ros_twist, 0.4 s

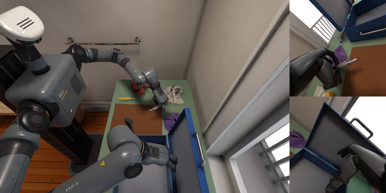R 538 -279 259, 0 0 -100, 100 0 0, 96, tips 17 -13 122, 29 106 123, 6 107 125, -18 107 121. L 566 92 95, 1 1 -100, -70 71 0, 6, tips 17 -31 107, 25 -62 108, 6 -45 63, -13 -42 56. Base. Camera 512 -451 825, -4 65 -76, 100 5 -2

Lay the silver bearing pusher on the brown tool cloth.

right_twist: {linear: {x: 0.000, y: 0.000, z: 0.000}, angular: {x: 0.00, y: 0.00, z: 0.00}}
right_gripper: {position: 0.096}
right_thumb: {thumb_x: 0.000, thumb_y: 0.000, thumb_z: 0.000}
right_index: {index_x: 0.000, index_y: 0.000, index_z: 0.000}
right_middle: {middle_x: 0.000, middle_y: 0.000, middle_z: 0.000}
right_ring: {ring_x: 0.000, ring_y: 0.000, ring_z: 0.000}
left_twist: {linear: {x: -0.081, y: -0.018, z: -0.004}, angular: {x: 0.00, y: -0.01, z: 0.50}}
left_gripper: {position: 0.000}
left_thumb: {thumb_x: 0.000, thumb_y: 0.000, thumb_z: 0.000}
left_index: {index_x: 0.000, index_y: 0.000, index_z: 0.000}
left_middle: {middle_x: 0.000, middle_y: 0.000, middle_z: 0.000}
left_ring: {ring_x: 0.000, ring_y: 0.000, ring_z: 0.000}
cmd_vel: {linear: {x: 0.000, y: 0.000}, angular: {z: 0.000}}
